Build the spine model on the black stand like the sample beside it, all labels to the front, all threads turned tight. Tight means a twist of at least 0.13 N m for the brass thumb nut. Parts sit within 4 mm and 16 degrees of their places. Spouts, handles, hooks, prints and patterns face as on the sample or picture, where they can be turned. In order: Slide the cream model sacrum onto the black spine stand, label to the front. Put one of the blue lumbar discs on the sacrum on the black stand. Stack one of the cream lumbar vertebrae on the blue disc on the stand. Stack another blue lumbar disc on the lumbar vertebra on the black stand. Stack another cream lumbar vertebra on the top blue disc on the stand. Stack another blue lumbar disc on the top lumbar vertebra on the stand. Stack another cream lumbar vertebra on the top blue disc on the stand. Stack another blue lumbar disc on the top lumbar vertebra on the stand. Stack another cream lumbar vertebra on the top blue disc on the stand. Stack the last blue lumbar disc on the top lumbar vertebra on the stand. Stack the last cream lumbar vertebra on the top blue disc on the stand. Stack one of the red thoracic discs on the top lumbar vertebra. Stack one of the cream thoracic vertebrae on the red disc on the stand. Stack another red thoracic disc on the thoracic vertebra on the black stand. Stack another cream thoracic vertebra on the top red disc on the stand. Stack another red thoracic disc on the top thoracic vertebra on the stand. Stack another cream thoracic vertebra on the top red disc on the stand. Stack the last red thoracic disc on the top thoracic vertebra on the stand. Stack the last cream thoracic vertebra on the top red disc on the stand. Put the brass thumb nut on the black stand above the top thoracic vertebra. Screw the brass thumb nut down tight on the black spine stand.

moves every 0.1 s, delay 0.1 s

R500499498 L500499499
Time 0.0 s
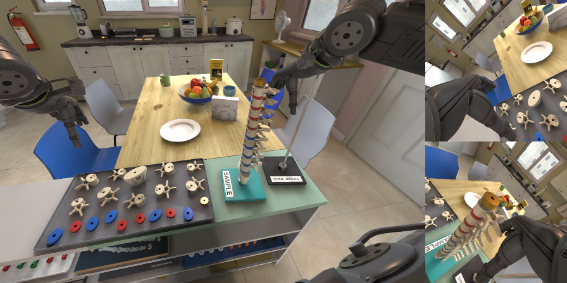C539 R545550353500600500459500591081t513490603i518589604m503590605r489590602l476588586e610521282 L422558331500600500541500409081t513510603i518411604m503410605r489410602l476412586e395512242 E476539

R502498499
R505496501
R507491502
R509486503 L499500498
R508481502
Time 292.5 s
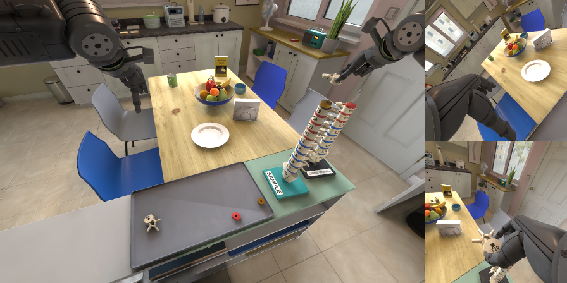C544 R603553379464589528562500579017t512518604i512558605m506538553r492536547l482535543e618544279 L453556349500600500514500401081t513510603i518411604m503410605r489410602l476412586e402510271 E492544

R549506497500512499500e502502497
R534509499500509499500e501501498
R519507500
R510504499
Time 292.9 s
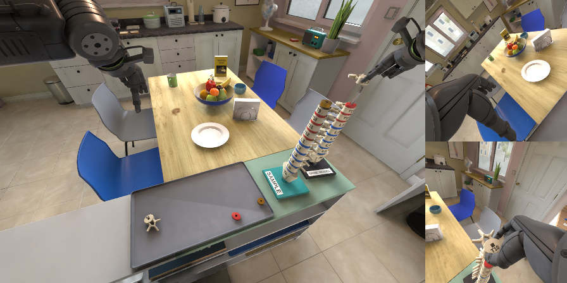C544 R621554378468589532572501570017t512518604i512558605m506538553r492536547l482535543e619545277 L453556349500600500514500401081t513510603i518411604m503410605r489410602l476412586e402510271 E492544

R503501499
hold
hold
hold
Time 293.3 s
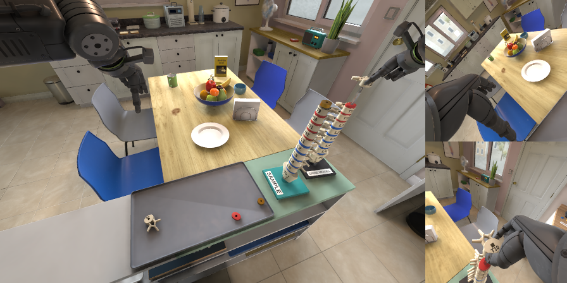C544 R624556379469589533573500568017t512518604i512558605m506538553r492536547l482535543e620545277 L453556349500600500514500401081t513510603i518411604m503410605r489410602l476412586e402510271 E492544

hold
hold
R497499499
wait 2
R498498498
R498498498
hold
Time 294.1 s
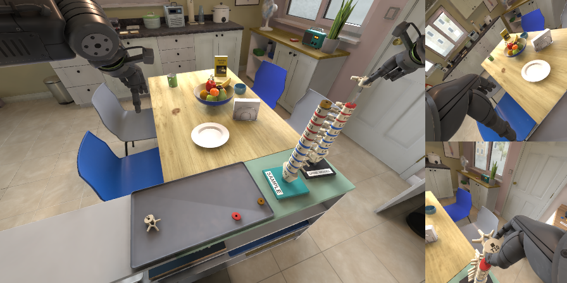C544 R623556379469589533574500568017t512518604i512558605m506538553r492536547l482535543e620545277 L453556349500600500514500401081t513510603i518411604m503410605r489410602l476412586e402510271 E492544

hold
R498501498501500501500
R498504498502500501500
R498507498
R499509499
R499511499
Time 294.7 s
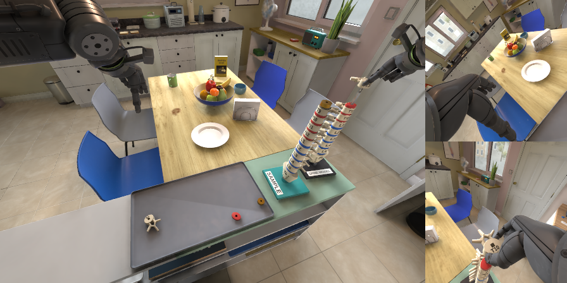C544 R623557378468588534573500568017t512518604i512558605m506538553r492536547l482535543e620546276 L453556349500600500514500401081t513510603i518411604m503410605r489410602l476412586e402510271 E492544

R499513499
R499516499
R499519498
R499523498
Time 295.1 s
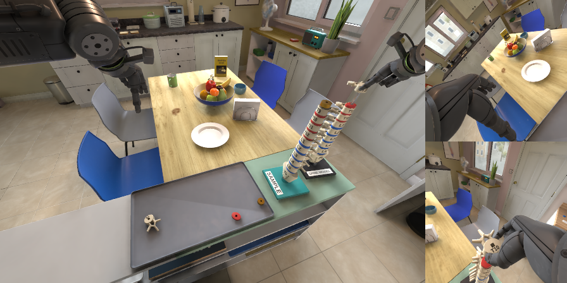C544 R623561379468588534574500568017t512518604i512558605m506538553r492536547l482535543e621547275 L453556349500600500514500401081t513510603i518411604m503410605r489410602l476412586e402510271 E492544

R499526498
R498525499t502518495
R499522498t502514497i502487497
R499515498t501505499i501496499
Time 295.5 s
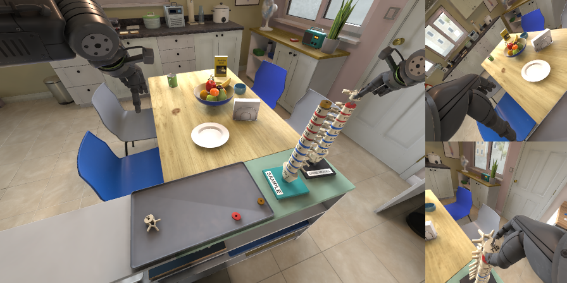C544 R623569379468588535573500568017t512518604i512558605m506538553r492536547l482535543e622549273 L453556349500600500514500401081t513510603i518411604m503410605r489410602l476412586e402510271 E492544

Rt500499500i500501500
Rt499499500i500501500
Rt499498500i500501500
R499499499t500498500i500502500
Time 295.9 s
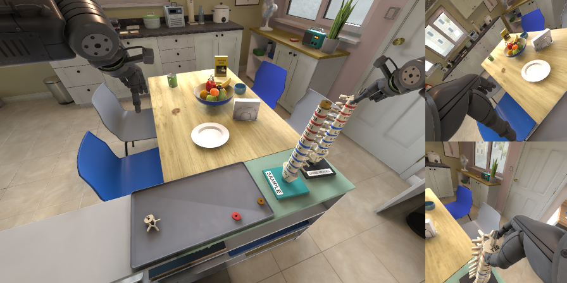C544 R623573378468588535574500568020t512516604i512560605m506538553r492536547l482535543e622550272 L453556349500600500514500401081t513510603i518411604m503410605r489410602l476412586e402510271 E492544

Rt500496500i500504500
Rt500497500
Rm500499504r500499501l500499501
R499497498m500498506r500498505l500498505
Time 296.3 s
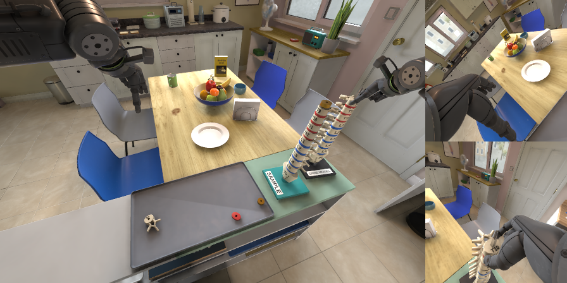C544 R623573379468588535574500568025t512513604i512564605m506538553r492536547l482535543e622550272 L453556349500600500514500401081t513510603i518411604m503410605r489410602l476412586e402510271 E492544

R499488497500501500500t501500500m500499506r500499504l500499504
R499477496i501501500m499500505r500500505l501498503
R492462495m499501504r500499504l501499502
R481451493500499500500r500499504l501499502
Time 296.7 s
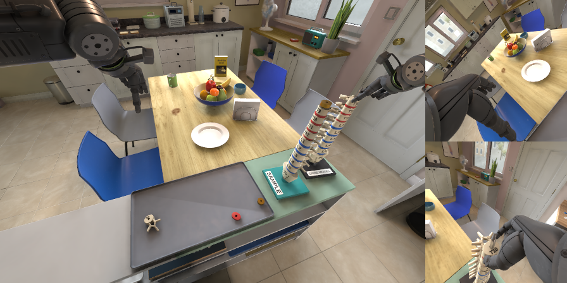C544 R623569378468588535574500567025t513513604i513565605m505536560r492535552l482533547e622550272 L453556349500600500514500401081t513510603i518411604m503410605r489410602l476412586e402510271 E492544

R462447492499496500500i500501500
R445449490499493500500l500500501
R430457490498490500500l500500501e490485517
R423465489497487500500e489482516
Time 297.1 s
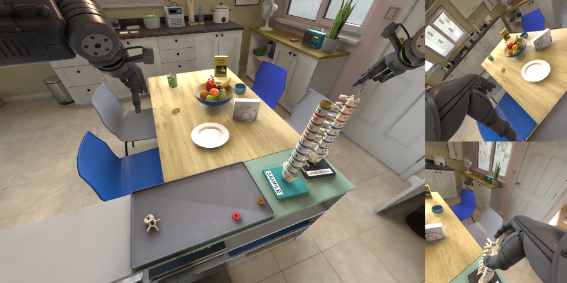C544 R611554376467589533571501570026t513513604i513566605m505537562r492534555l482532549e620546275 L453556349500600500514500401081t513510603i518411604m503410605r489410602l476412586e402510272 E492544

R417475489497485500500e488478516
R415483489496482500500e487474514
R413491488496480500500e486470512
R413497487495478500500e484467512
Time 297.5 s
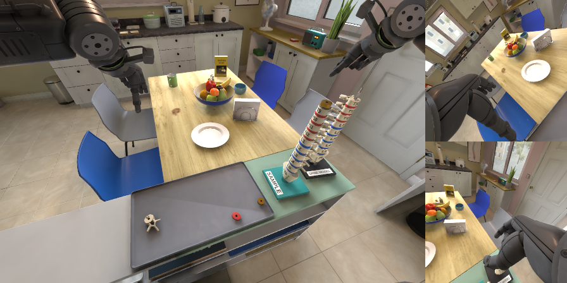C544 R586546373463590524559503581026t513513604i513566605m505537562r492534555l482532549e617540280 L453556349500600500514500401081t513510603i518411604m503410605r489410602l476412586e403510271 E492544

R414504485495476500500e483471513
R414510485495475500500e481478517
R416517484495472500500e480487521
R417523483495470500500e479493524
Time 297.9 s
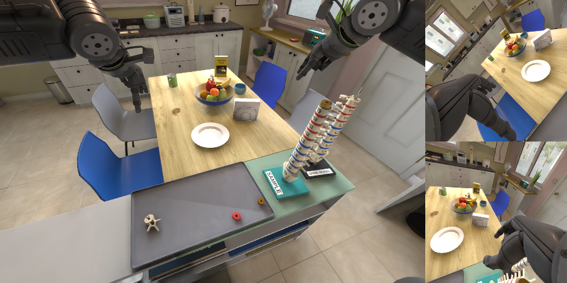C544 R559547368459591510537507593026t513513604i513566605m505537562r492534555l482532549e613531283 L453556349500600500514500401081t513510603i518411604m503410605r489410602l476412586e403510272 E492544

R420531481495468499500e479499525
R423538479496465499500e478506527
R428546477496463498500e479513527
R433552475497461499500
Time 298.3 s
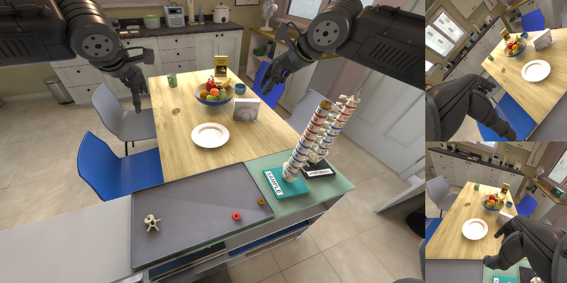C544 R534557362461592491503511599026t513513604i513566605m505537562r492534555l482532549e606530291 L453556349500600500514500401081t513510603i518411604m503410605r489410602l476412586e403510271 E492544

R441559473498459499500
R448566471498457499500
R458572470499455499500
R467576469499454500500
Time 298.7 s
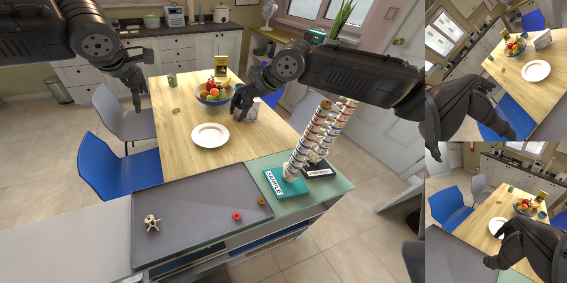C544 R516575354472592473461514591026t513513604i513566605m505537562r492534555l482532549e600536299 L453556349500600500514500401081t513510603i518411604m503410605r489410602l476412586e403510271 E492544

R478579468500454501500e487542515
R487581467500454503500e489544512
R496581466500454505500
R503581467500454507500
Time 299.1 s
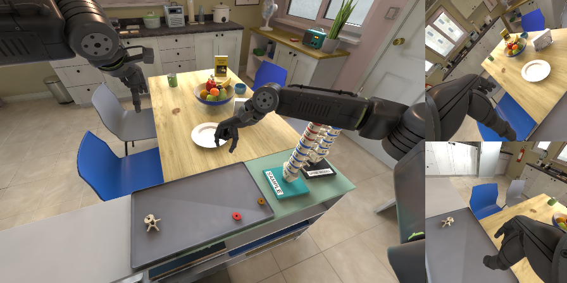C544 R510600344488592462422515560026t513513604i513566605m505537562r492534555l482532549e596548304 L453556349500600500514500401081t513510603i518411604m503410605r489410602l476412586e403510271 E492544

R510580467499454509500
R515578467498454510500
R519575467497453509500e480545502
R520569467497453508500e475537504
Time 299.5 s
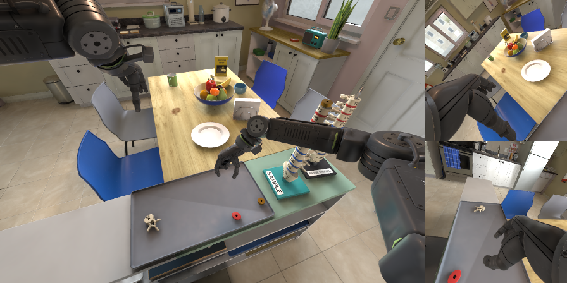C544 R513625334500591458401507515026t513513604i513566605m505537562r492534555l482532549e593565305 L453555349500600500514500401081t513510603i518411604m503410605r489410602l476412586e403510271 E492544

R518559470497456506500e471530506
R514548474498460504500e470520508
R508534480499468502500e471511510
R504523484500476501500e476502510
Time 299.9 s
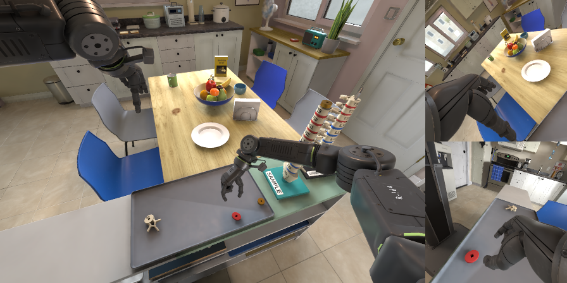C544 R519644324514590458405500468026t513513604i513566605m505537562r492534555l482532549e585576306 L453556349500600500514500401081t513510603i518411604m503410605r489410602l476412586e403510271 E492544

R501513490e484497508
R501506494501493500500e490495506
hold
hold
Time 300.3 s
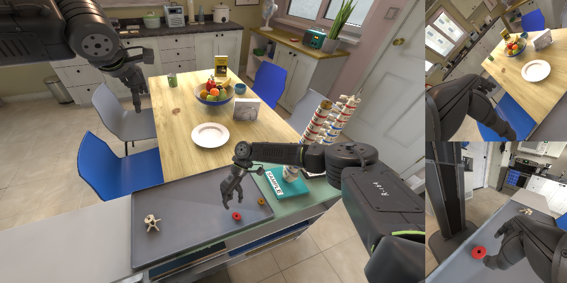C544 R520649322520590461412500453026t513513604i513566605m505537562r492534555l482532549e580576309 L454556349500600500514500401081t513510603i518411604m503410605r489410602l476412586e403510271 E492544

R500500499500499500500
hold
hold
R500499499
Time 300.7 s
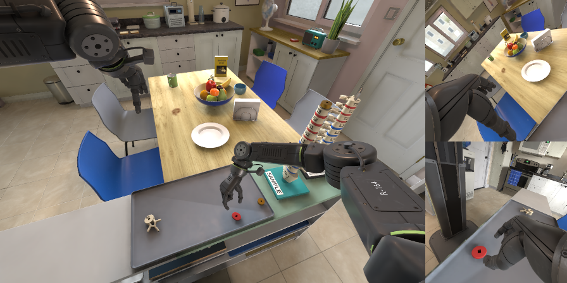C544 R520649321521590461412500452026t513513604i513566605m505537562r492534555l482532549e579576309 L453556349500600500514500401081t513510603i518411604m503410605r489410602l476412586e403510271 E492544

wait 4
R502500499
hold
hold
hold
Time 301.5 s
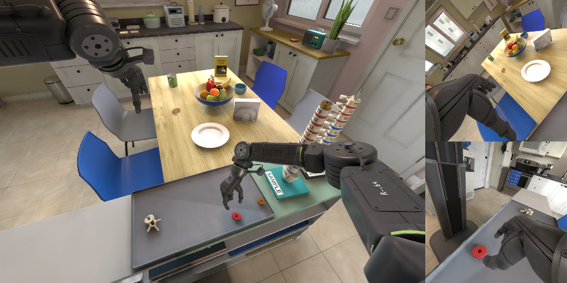C544 R521649321521590461412500452026t513513604i513566605m505537562r492534555l482532549e579576309 L453556349500600500514500401081t513510603i518411604m503410605r489410602l476412586e403510271 E492544

hold
R504507492
R508515486500499500500
R510524483500498500500
R508526484
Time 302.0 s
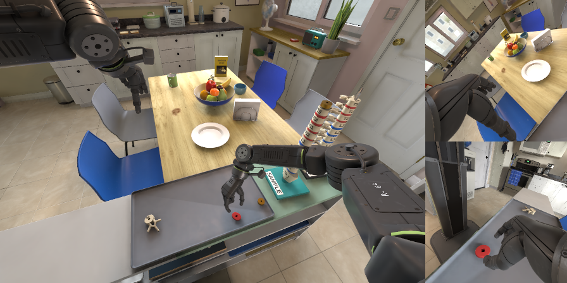C544 R522652319521590461412500452026t513513604i513566605m505537562r492534555l482532549e580577308 L454556349500600500514500401081t513510603i518411604m503410605r489410602l476412586e403510271 E492544

R505524489
R503520494501499500500t500503500i500497500
R501513497t500505500i500495500
hold
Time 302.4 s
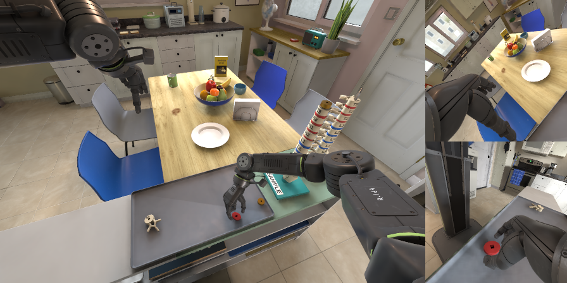C544 R524660316522590462413500451024t513514604i513565605m505537562r492534555l482532549e580581307 L453556349500600500514500401081t513510603i518411604m503410605r489410602l476412586e403510271 E492544

R500503499t500504500i500495500
Rt500503500i500496500
Rt500503500i500496500
Rt499504500i499495500
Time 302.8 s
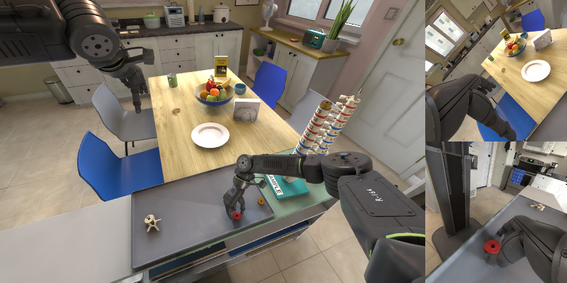C544 R524661316522590462413500451018t513518604i513560605m505537562r492534555l482532549e580582306 L453556349500600500514500401081t513510603i518411604m503410605r489410602l476412586e403510271 E492544

Rt499504500
Rt499501500i500495500
Rt500503499i501496499
Rt500506499i501494498m500500498r500500498l500501499
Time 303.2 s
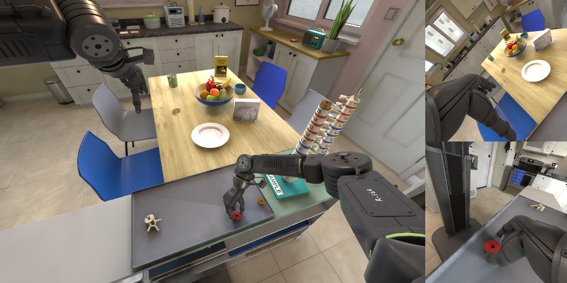C544 R524661316522590462413500450016t513519605i513559606m505537562r492534555l482532549e580582307 L453556349500600500514500401081t513510603i518411604m503410605r489410602l476412586e403510272 E492544

R501499499m500500497l501500498
R501490499500502500500t500507499i500493499r500500497
R500478498500505500500m500500497l500500498e512486501
R499461499500512500500t500505499i500495499r500500498e523476499
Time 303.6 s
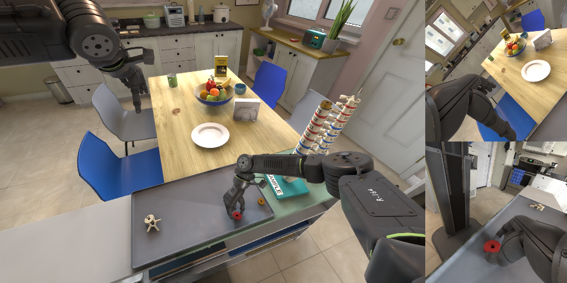C544 R524660316521590462413500451015t513520604i513558605m505537559r492534553l483532548e580581306 L453556349500600500514500401081t513510603i518411604m503410605r489410602l476412586e403510271 E492544

R497446498500518500500r500501498l500501499e532468496
R496433499500524500500e538464491
R496423499500527500500e541461486
R497416501499529500500e541458482
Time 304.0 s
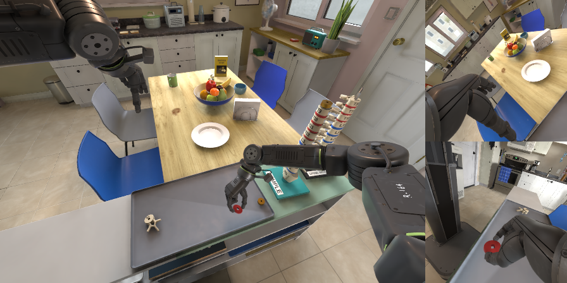C544 R523643316514590459405501469015t513519604i513558605m505537557r492535551l482533546e589572305 L453556349500600500514500401081t513510603i518411604m503410605r489410602l476412586e403510271 E492544

R498413502499529501500e540458478
R501413504499530501500t500506499i501494499e536459476
R505413506499530501500t500507499m500500499l500501499
R510414509499531500500r500500499
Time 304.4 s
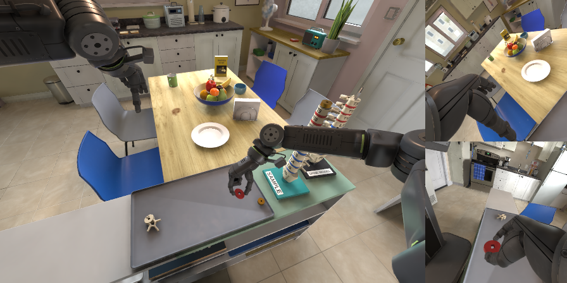C544 R522616317500590457400500500015t513519604i513558605m505537557r492535551l482533546e602559299 L453556349500600500514500401081t513510603i518411604m503410605r489410602l476412586e403510271 E492544

R515414511500531500500
R521417514500532500500
R527419518500533500500e525476465
R534423522499534500500e522480466
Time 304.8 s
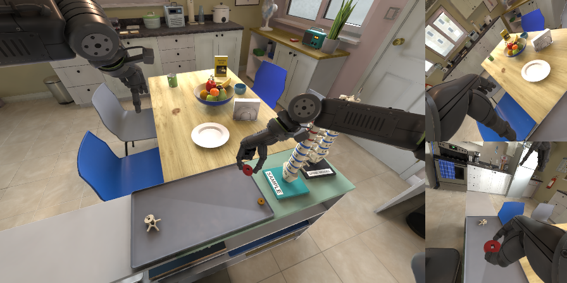C544 R526590321486591460406500534015t513520605i513558605m505537556r492535550l482534545e612549289 L453556349500600500514500401081t513510603i518411604m503410605r489410602l476412586e403510271 E492544

R540427524499534500500e519485468
R547434528500535500500e516489470
R553440530500535500500e513492474
R559447533500534500500
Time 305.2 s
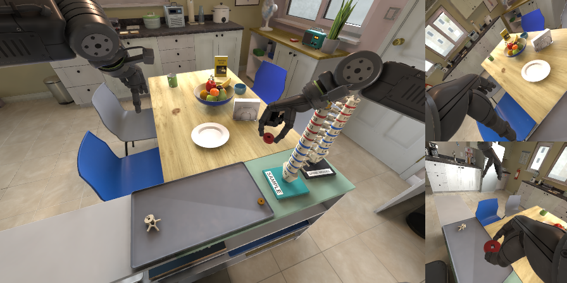C544 R538567330472590468425500566015t513520605i513558605m505537556r492535550l482534545e619543278 L453556349500600500514500401081t513510603i518411604m503410605r489410602l476412586e403510272 E492544

R564454535500533500500
R568463537500533500500
R571470539501532499500
R573478539500531499500
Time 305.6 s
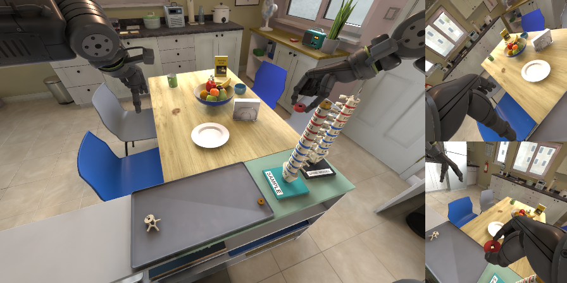C544 R558553342461590479453500588015t513520605i513558605m505537556r492535550l482534545e622542272 L453556349500600500514500401081t513510603i518411604m503410605r489410602l476412586e403510272 E492544

R574484540500530499500
R575490540500529499500
R575496540501529499500e497494505
R575502540501528498500
